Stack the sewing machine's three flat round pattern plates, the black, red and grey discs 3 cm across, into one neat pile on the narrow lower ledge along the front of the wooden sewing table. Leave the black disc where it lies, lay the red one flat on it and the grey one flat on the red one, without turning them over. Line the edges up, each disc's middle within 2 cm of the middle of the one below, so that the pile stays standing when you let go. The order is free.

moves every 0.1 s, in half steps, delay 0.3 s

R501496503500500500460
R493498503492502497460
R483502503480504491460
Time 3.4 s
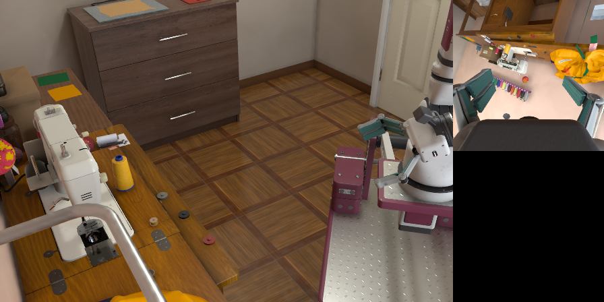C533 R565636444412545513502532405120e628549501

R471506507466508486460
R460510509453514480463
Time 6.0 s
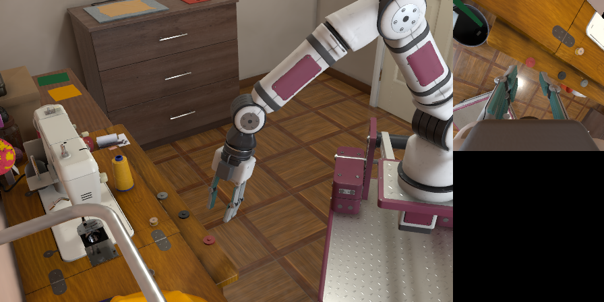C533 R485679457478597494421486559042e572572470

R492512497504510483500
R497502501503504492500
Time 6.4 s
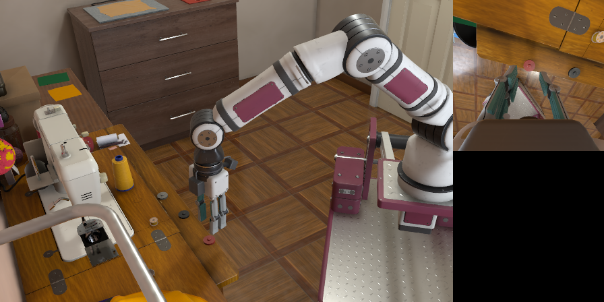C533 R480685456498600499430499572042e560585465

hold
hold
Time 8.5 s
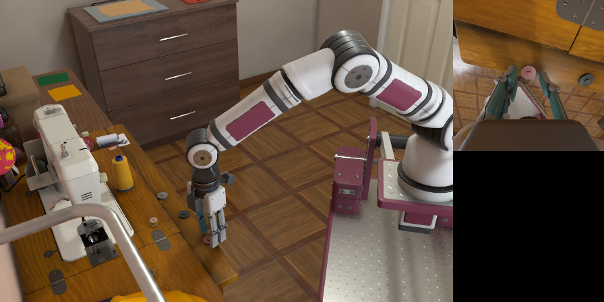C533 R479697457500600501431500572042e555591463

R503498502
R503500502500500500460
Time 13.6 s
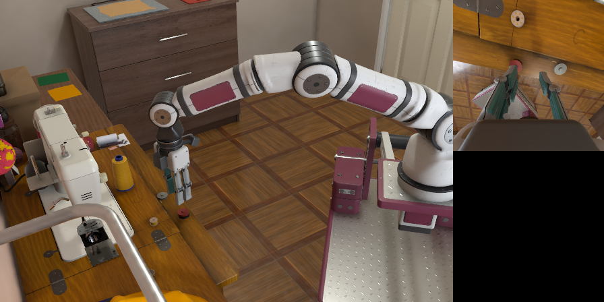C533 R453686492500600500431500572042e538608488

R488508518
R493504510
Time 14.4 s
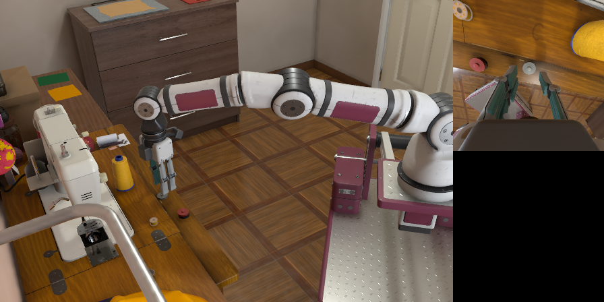C533 R445690503500600500431500572042e532623496

hold
hold
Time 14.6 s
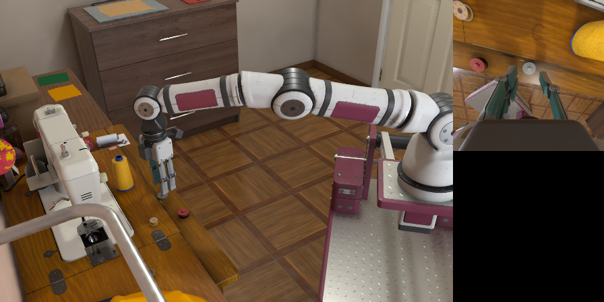C533 R445690503500600500431500572042e532623496

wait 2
R502512504
R502528504
R502530504
R502522501
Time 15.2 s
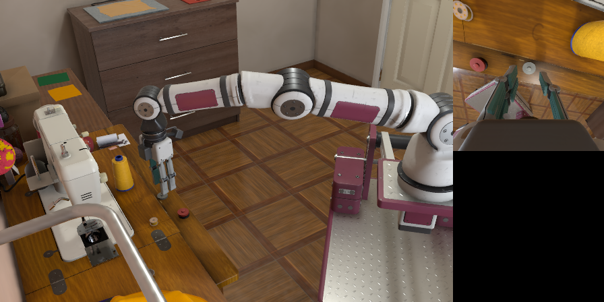C533 R445691503500600500431500572042e532623496

R502514501
R502506501
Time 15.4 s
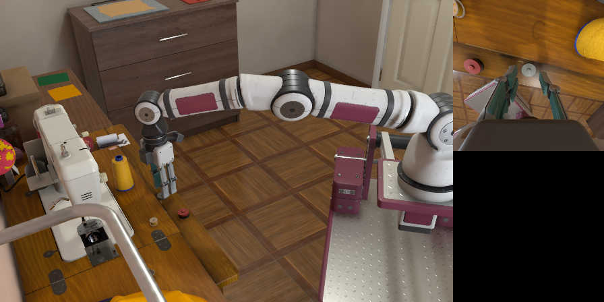C533 R445695503500600500431500572042e532624496

R502500501
hold
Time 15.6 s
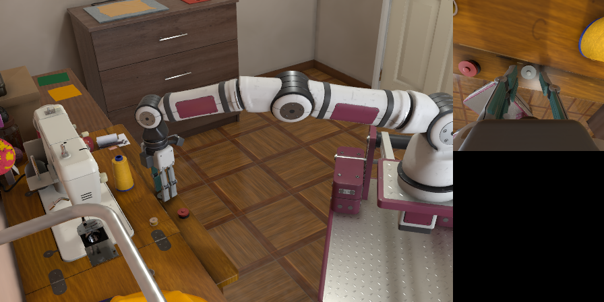C533 R445697503500600500431500572042e532625496

hold
R502496501500500500460
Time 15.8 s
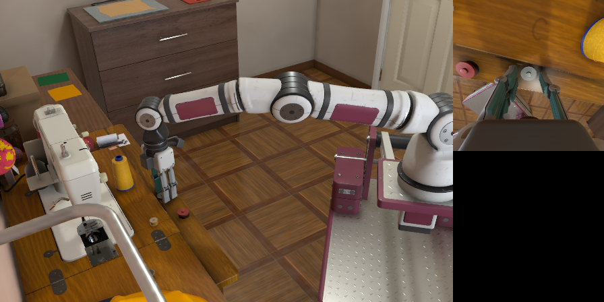C533 R445698503500600500431500572042e532625496

R502496501500500500460
R502496501500500500460
hold
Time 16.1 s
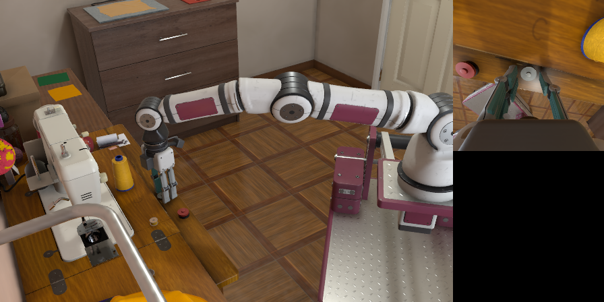C533 R445698503500600500431500572042e532625496

hold
hold
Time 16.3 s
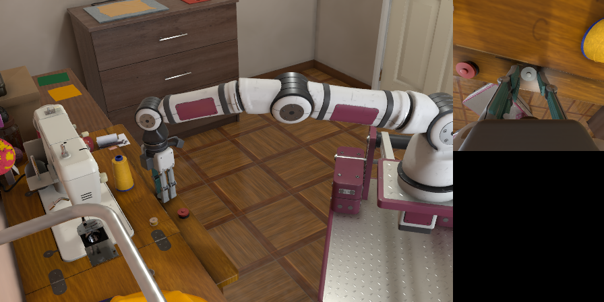C533 R445698503500600500431500572029e532625496

R503474502
R506452499
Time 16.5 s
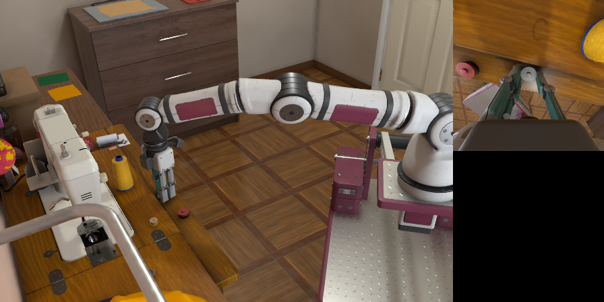C533 R445698503500600500431500572028e532626496

R515432486
R526430469
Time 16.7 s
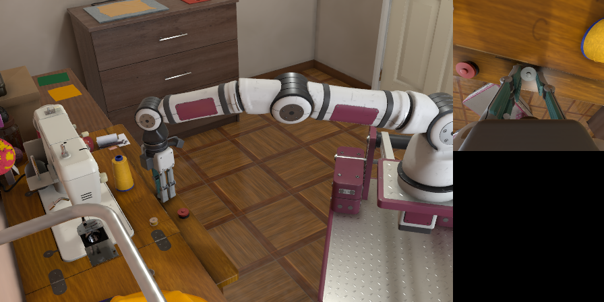C533 R445696503500600500431500572028e532625496

R541444450
R553470437e543418440
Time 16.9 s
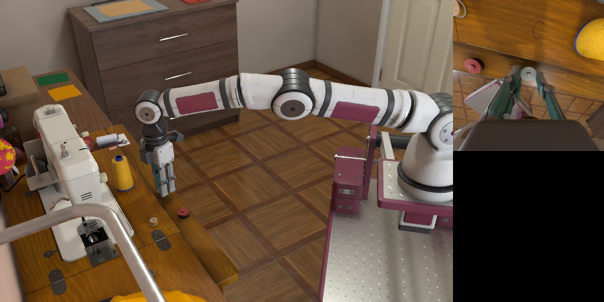C533 R446690502500600500431500572028e533620495

R556484432
R549492442
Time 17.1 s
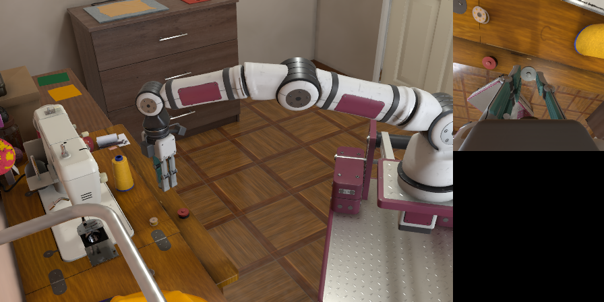C533 R450684497500600500431500572028e537610490

R535494459
R522496474
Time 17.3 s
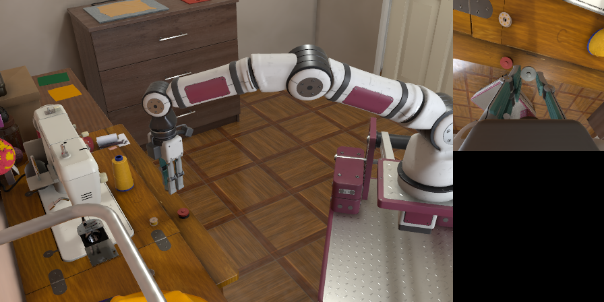C533 R454682491500600500431500572028e540606487

R513496487
R508496496
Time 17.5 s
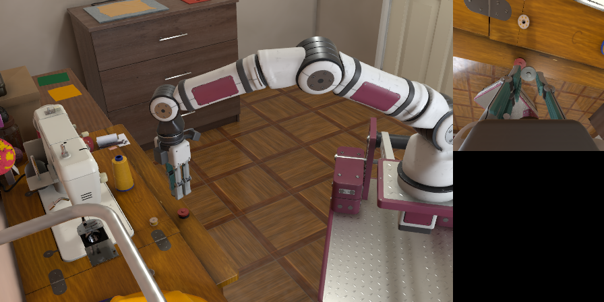C533 R460682484500600500431500572028e545598480

hold
R503496499
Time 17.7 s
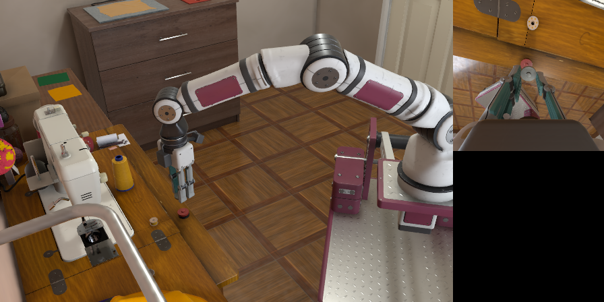C533 R461682482500600500431500572028e546597479

hold
hold
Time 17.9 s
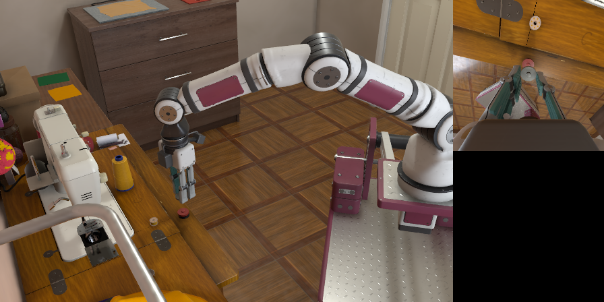C533 R461682482500600500431500572028e546597479

hold
hold
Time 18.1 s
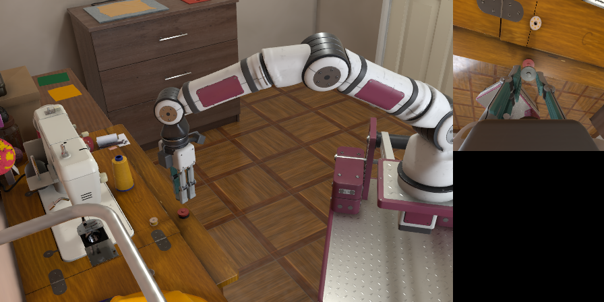C533 R461682482500600500431500572028e546597479

hold
R502510501
R502524501
R502534501
R500534500
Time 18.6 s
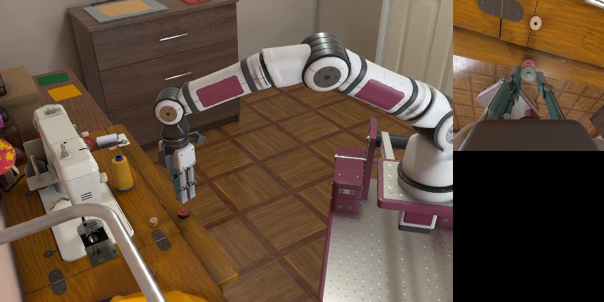C533 R461683482500600500431500572028e546597479

R502528501
R502520501
